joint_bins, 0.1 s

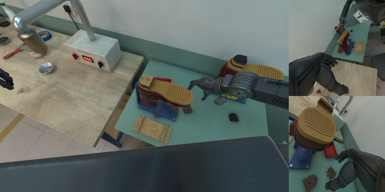R joints 106 91 -134 132 55 -34 24, 382 -288 169, 1 0 -100, 86 51 1, 65, tips 12 1 105, 20 78 106, 5 78 105, -8 34 55, -18 33 50. L joints 54 118 -42 123 141 -70 -54, 303 361 411, 0 0 -100, -46 89 0, 66, tips 13 0 105, 18 -79 105, 3 -79 105, -10 -79 102, -23 -79 90. Torso joints 859. Base. Head -5 61. Camera 116 -7 661, 49 -5 -87, -10 -100 0

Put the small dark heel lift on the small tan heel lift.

87 117 150 122 84 118 182 203 128 128 128 128 128 128 128 128 128 128 128 128 128 128 128 129 128 126 129 127 128 128 211 128 128 128 128 128 128 128 128 128 128 128 128 128 128 128 129 128 128 128 128 128
